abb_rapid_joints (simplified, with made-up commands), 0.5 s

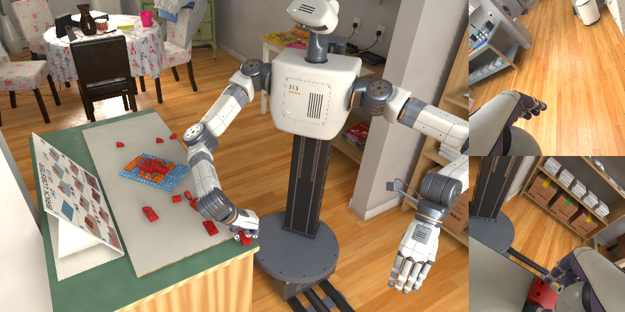R joints 65 14 -65 59 97 -98 -98, 546 -47 16, 0 0 -100, -77 64 0, 14, tips 15 26 124, 15 68 125, 6 44 71, -10 41 63, -21 39 57. L joints 61 74 -59 102 72 -59 18, 565 394 127, 0 0 -100, -98 17 0, 96, tips 15 12 123, 21 -106 124, 4 -106 125, -13 -107 122, -28 -104 102. Torso joints 663. Base. Camera 1258 263 888, -73 -35 -58, -43 90 -1
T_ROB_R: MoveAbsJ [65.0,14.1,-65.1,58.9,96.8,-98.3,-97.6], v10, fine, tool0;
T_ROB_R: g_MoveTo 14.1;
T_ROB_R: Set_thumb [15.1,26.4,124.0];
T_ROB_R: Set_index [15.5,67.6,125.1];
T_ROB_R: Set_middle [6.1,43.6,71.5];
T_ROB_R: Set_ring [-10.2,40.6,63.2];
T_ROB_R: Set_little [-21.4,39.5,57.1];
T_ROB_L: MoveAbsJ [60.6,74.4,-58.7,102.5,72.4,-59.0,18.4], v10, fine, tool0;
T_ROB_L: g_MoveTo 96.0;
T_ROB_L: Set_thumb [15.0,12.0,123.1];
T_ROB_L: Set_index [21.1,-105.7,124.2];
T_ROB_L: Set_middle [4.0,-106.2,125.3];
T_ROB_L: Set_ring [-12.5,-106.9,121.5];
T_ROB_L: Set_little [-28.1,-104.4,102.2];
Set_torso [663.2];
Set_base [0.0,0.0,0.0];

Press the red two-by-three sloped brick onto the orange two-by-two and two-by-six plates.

T_ROB_R: MoveAbsJ [69.1,15.2,-62.5,63.0,99.6,-102.7,-91.9], v150, fine, tool0;
T_ROB_R: g_MoveTo 0.6;
T_ROB_R: Set_thumb [16.2,44.2,119.1];
T_ROB_R: Set_index [17.7,49.6,120.1];
T_ROB_R: Set_middle [6.2,43.7,65.5];
T_ROB_R: Set_ring [-10.0,41.0,58.1];
T_ROB_R: Set_little [-21.0,40.1,53.0];
T_ROB_L: MoveAbsJ [60.6,74.4,-58.7,102.4,72.3,-58.9,18.3], v10, fine, tool0;
